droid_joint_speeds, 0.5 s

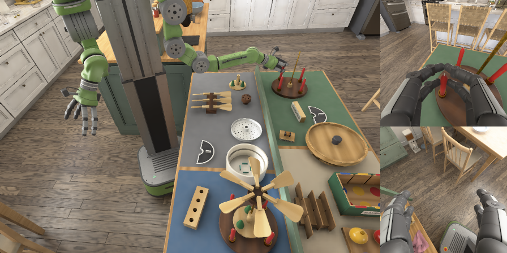R joints -8 -65 94 95 96 132 -86, 390 -298 276, 31 -53 -79, -86 -50 0, 126, tips 18 -74 147, 18 74 147, -18 74 147, -18 -74 147. L joints 85 -5 40 59 12 -35 96, 142 837 115, 10 89 -45, 99 -11 1, 0, tips 18 7 146, 18 -6 146, -18 -12 147, -18 13 146. Torso joints 805. Base. Camera 1105 -25 839, -68 16 -71, 31 95 -8

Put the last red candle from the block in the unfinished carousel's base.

[0.00, 0.00, 0.00, 0.00, 0.00, 0.00, 0.00, 0.00, 0.000, 0.000, 0.000, 0.000, 0.000, 0.000, 0.000, 0.000, 0.000, 0.000, 0.000, 0.000, 0.00, 0.02, -0.02, -0.02, -0.01, 0.03, -0.01, 1.00, 0.000, 0.000, 0.000, 0.000, 0.000, 0.000, 0.000, 0.000, 0.000, 0.000, 0.000, 0.000, 0.000, 0.000, 0.000, 0.000]
